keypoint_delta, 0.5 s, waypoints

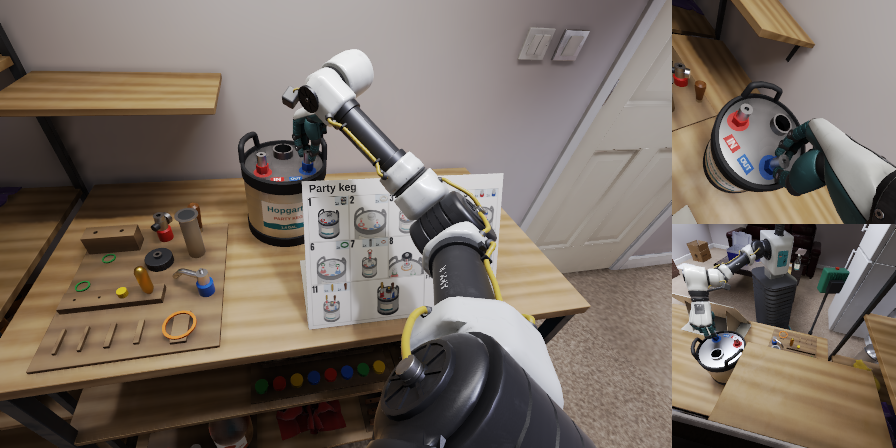R -38 373 669, 1 100 0, -57 1 82, 14, tips 14 33 124, 23 61 125, 6 62 125, -10 40 60, -21 39 54. Base. Head -56 38. Camera 609, 5 65 75, 100 -7 0

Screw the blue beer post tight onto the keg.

R499500500472501510527501490t502506498i499495499m500494497r500501497l500501498 B500500500
